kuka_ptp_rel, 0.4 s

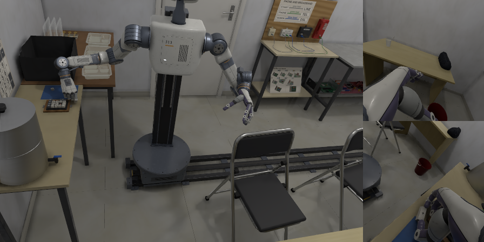R joints -45 20 70 95 81 -92 -84, 78 -577 6, -8 -1 -100, 88 47 -7, 18, tips 17 23 107, 17 69 108, 6 43 66, -10 40 58, -21 39 53. L joints -3 37 13 139 36 -67 77, 494 262 275, 52 -65 -56, -81 -58 -7, 96, tips 15 12 123, 21 -106 124, 4 -106 125, -13 -107 122, -28 -104 102. Torso joints 681. Base. Camera 1414 -153 955, -77 15 -62, 8 99 13

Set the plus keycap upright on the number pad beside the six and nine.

R: PTP_REL {A1 1.00, A2 -2.65, A3 5.45, A4 4.85, A5 -2.13, A6 4.20, A7 16.56}
R: GRIP(2.8)
R: SET_middle({middle_x 0.0, middle_y 0.5, middle_z -1.6})
R: SET_ring({ring_x -0.9, ring_y 0.7, ring_z -0.7})
